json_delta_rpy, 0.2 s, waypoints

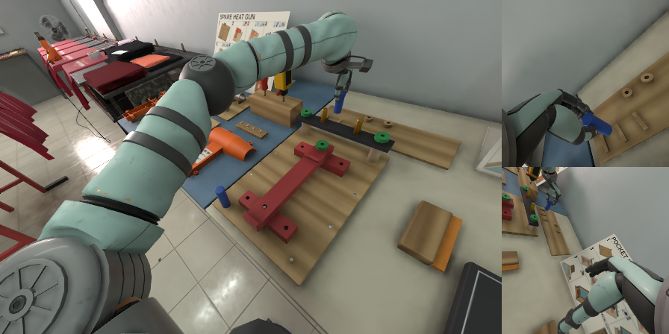R 540 -273 1084, 0 0 -100, 94 34 0, 81, tips 13 -10 103, 18 89 104, 3 90 105. L 765 184 948, 0 0 -100, -100 0 0, 13, tips 12 -27 104, 20 -54 106, 5 -50 104. Base. Head 36 35. Camera 202 52 1252, 49 49 -72, 57 -81 -16

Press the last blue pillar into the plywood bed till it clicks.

{"right": {"position": {"x": -0.2, "y": 0.0, "z": 0.4}, "rotation": {"roll": 0.3, "pitch": -0.1, "yaw": 0.4}, "thumb": {"thumb_x": -0.1, "thumb_y": 0.1, "thumb_z": 0.0}, "index": {"index_x": 0.1, "index_y": -0.2, "index_z": 0.1}, "middle": {"middle_x": 0.0, "middle_y": -0.1, "middle_z": 0.1}}, "left": {"position": {"x": -22.1, "y": -3.4, "z": 60.0}, "rotation": {"roll": 0.0, "pitch": 0.0, "yaw": -0.1}, "grip": 0.00, "thumb": {"thumb_x": 1.7, "thumb_y": -14.5, "thumb_z": -4.8}, "index": {"index_x": -2.0, "index_y": 11.7, "index_z": -3.9}, "middle": {"middle_x": 0.0, "middle_y": 3.7, "middle_z": -1.6}}}
